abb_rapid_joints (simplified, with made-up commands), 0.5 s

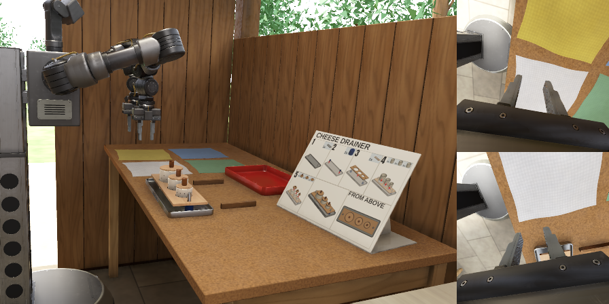R joints 112 15 -108 128 -68 10 -69, 394 -111 163, 0 -1 -100, 100 0 0, 39. L joints 111 16 -108 129 -69 9 112, 392 119 162, 0 0 -100, 100 1 0, 40. Torso joints 714. Base. Camera 21 -1816 458, 40 90 -19, 92 -39 6
T_ROB_R: MoveAbsJ [112.0,15.1,-108.1,128.2,-67.7,9.5,-68.6], v10, fine, tool0;
T_ROB_R: g_MoveTo 38.7;
T_ROB_L: MoveAbsJ [111.4,16.4,-107.5,129.4,-68.7,8.9,112.1], v10, fine, tool0;
T_ROB_L: g_MoveTo 40.1;
Set_torso [714.0];
Set_base [0.0,0.0,0.0];

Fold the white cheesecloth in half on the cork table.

T_ROB_R: MoveAbsJ [101.1,12.9,-113.5,129.8,-67.1,-4.4,-66.5], v200, fine, tool0;
T_ROB_L: MoveAbsJ [100.8,11.8,-112.6,129.9,-67.8,-4.5,115.1], v200, fine, tool0;
